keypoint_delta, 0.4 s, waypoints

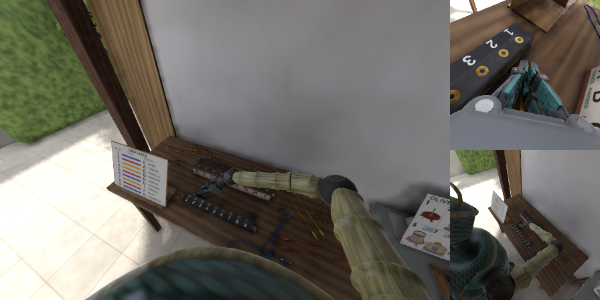R -144 829 529, -77 64 -1, -1 0 100, 4. Base. Head 23 42. Camera 859, 0 66 75, 100 0 0

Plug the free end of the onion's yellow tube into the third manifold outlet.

R497478504500501501501501510 B500500500
